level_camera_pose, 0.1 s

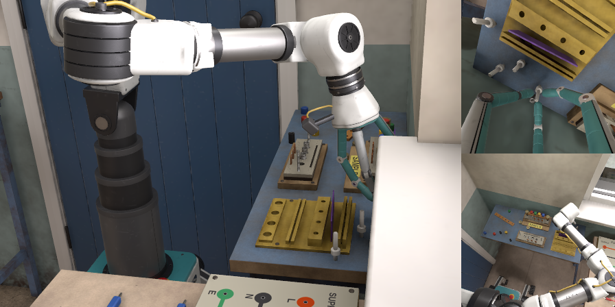R 227 517 939, 27 96 -7, 25 0 97, 18, tips 0 -16 199, 13 8 200, -13 8 199. Base. Camera 569, -3 41 91, 100 7 0
R557629485527596493525500597018t500500500i500500500m500500500 B500500500

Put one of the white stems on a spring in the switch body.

R558633484527596493525500597018
